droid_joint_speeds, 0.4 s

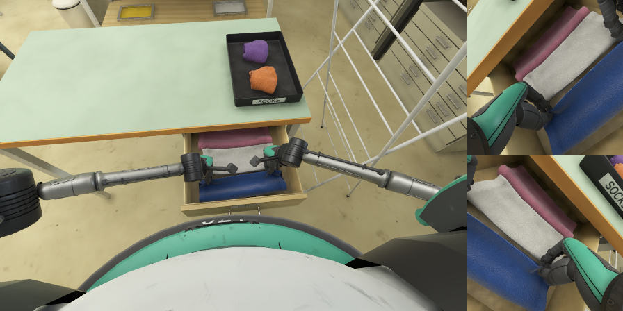R joints 22 47 -65 102 21 -56 54, 353 -169 700, -26 -3 -96, 96 12 -27, 0, tips 16 38 125, 22 52 126, 8 51 126, -13 47 122, -28 48 110. L joints 45 33 -94 98 20 -62 79, 338 57 698, -26 4 -96, -96 11 27, 0, tips 16 -37 125, 22 -52 126, 5 -51 126, -12 -47 122, -27 -49 109. Torso joints 328. Base. Head -6 60. Camera 86 -7 1365, 45 -5 -89, -10 -100 0

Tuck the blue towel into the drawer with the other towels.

[0.02, -0.04, 0.00, -0.06, 0.02, 0.00, -0.03, 1.00, 0.000, 0.000, 0.000, 0.000, 0.000, 0.000, 0.000, 0.000, 0.000, 0.000, 0.000, 0.000, 0.000, 0.000, 0.000, 0.00, -0.02, 0.00, -0.05, 0.03, 0.02, -0.02, 1.00, 0.000, 0.000, 0.000, 0.000, 0.000, 0.000, 0.000, 0.000, 0.000, 0.000, 0.000, 0.000, 0.000, 0.000, 0.000, 0.000, 0.000, 0.000, 0.000, 0.00, 0.00]
